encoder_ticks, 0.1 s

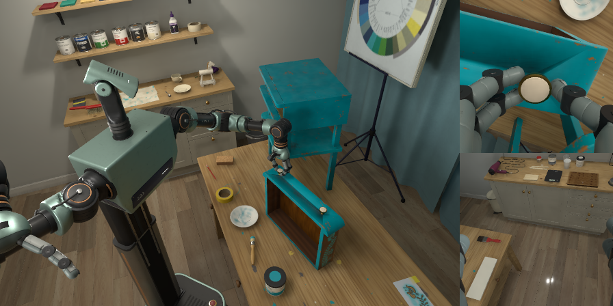R joints 63 101 120 -98 101 -46, 364 -516 861, 77 -39 -50, -47 -88 -4, 126, tips 0 -75 146, 12 74 147, -12 74 147. L joints 7 58 104 60 -104 -9, 429 470 337, 0 -1 -100, -94 35 0, 22, tips 0 21 145, 12 -19 146, -12 -19 146. Torso joints 928. Camera 809 -562 1324, -41 67 -62, 88 47 -9
2769,3193,3408,932,3198,1521,126,0,-75,146,12,74,147,-12,74,147,2123,2707,3228,2735,868,1950,22,0,21,145,12,-19,146,-12,-19,146,928

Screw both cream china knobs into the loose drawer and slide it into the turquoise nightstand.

2773,3186,3408,928,3204,1519,126,0,-75,146,12,74,147,-12,74,147,2129,2700,3230,2729,858,1626,8,0,11,142,12,-13,145,-12,-12,144,928
